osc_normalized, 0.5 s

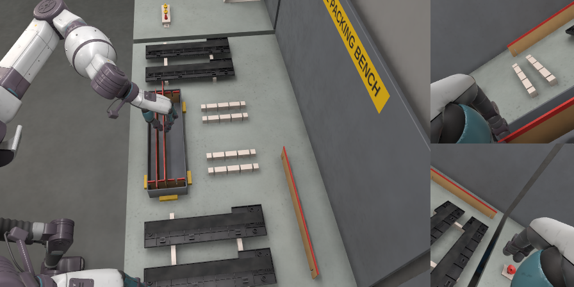R 559 -332 301, 0 0 -100, 100 0 0, 119, tips 21 -14 152, 30 130 154, 6 130 155. L 652 249 105, 7 0 -100, -100 -3 -7, 0, tips 21 -49 153, 30 -67 155, 6 -68 154. Base. Camera 749 -494 1048, 6 57 -82, 99 -11 0

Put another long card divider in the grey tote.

[0.000, 0.000, 0.000, 0.000, 0.000, 0.000, -1.00, 0.000, 0.000, 0.000, 0.000, 0.000, 0.000, 0.000, 0.000, 0.000, -0.004, 0.002, -0.108, 0.000, 0.000, 0.000, 1.00, 0.000, 0.000, 0.000, 0.000, 0.000, 0.000, 0.000, 0.000, 0.000, 0.000, 0.000, 0.000]
